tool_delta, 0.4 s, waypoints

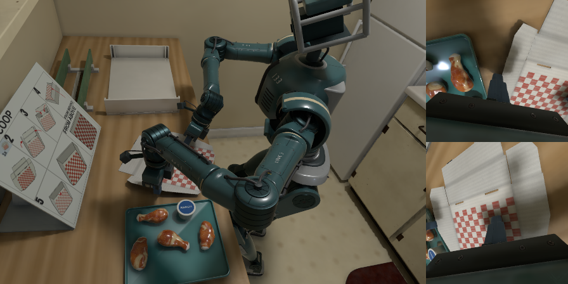R -25 721 718, -41 88 -24, 18 34 92, 0. L -86 703 518, 0 100 -2, 19 2 98, 0. Base. Camera 737, 8 68 73, 99 -12 0

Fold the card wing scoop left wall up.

R496503507500498500500 L499493523499500500501 B500500500
